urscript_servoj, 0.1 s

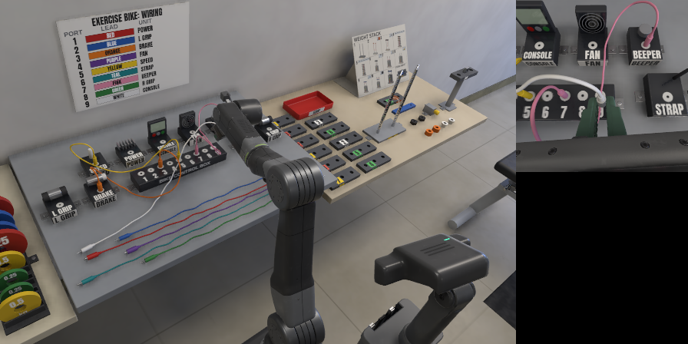R joints 10 26 65 6 52 -16, 681 -154 112, 60 -2 -80, 5 -100 6, 10. Torso joints 220. Base. Camera -215 483 974, 54 -50 -68, -60 -79 12
servoj([0.1709, 0.4610, 1.1333, 0.1068, 0.9125, -0.2811])
rq_move(231)
set_torso([0.220])
set_base([0.000, 0.000, 0.0000])

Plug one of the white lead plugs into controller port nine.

servoj([0.1699, 0.4842, 1.1820, 0.1370, 0.7885, -0.2345])
rq_move(255)
set_base([0.000, 0.000, 0.0002])
